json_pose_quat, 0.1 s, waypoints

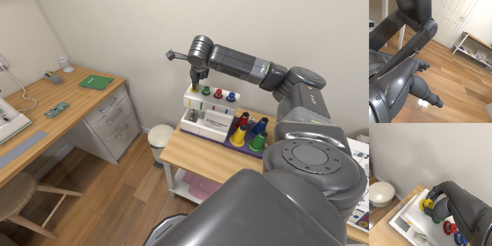R 481 -434 1022, 0 0 -100, 69 -72 0, 19, tips 17 30 124, 24 64 125, 6 63 125, -10 42 57, -22 41 51. L -82 334 540, -77 44 -47, 51 86 -3, 96, tips 15 12 123, 21 -106 124, 4 -106 125, -13 -107 122, -28 -104 102. Base. Head -37 49. Camera 60 -48 1420, 51 -40 -76, -61 -80 1
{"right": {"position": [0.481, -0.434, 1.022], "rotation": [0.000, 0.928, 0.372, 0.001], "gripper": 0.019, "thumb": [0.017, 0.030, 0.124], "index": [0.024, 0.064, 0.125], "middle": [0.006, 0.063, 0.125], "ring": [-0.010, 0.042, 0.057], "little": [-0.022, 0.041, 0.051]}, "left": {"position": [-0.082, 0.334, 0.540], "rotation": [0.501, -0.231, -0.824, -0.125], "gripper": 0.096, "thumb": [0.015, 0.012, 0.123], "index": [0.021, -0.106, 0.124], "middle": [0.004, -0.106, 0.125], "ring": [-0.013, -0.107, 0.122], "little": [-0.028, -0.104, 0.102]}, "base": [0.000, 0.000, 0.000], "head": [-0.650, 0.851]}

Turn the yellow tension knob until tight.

{"right": {"rotation": [0.001, 0.929, 0.371, -0.002], "gripper": 0.004, "thumb": [0.018, 0.047, 0.119], "index": [0.023, 0.054, 0.123], "middle": [0.005, 0.054, 0.122], "ring": [-0.010, 0.041, 0.057], "little": [-0.021, 0.041, 0.051]}, "left": {"position": [-0.083, 0.334, 0.540], "rotation": [0.499, -0.228, -0.827, -0.122]}, "base": [0.001, 0.000, 0.001], "head": [-0.654, 0.851]}
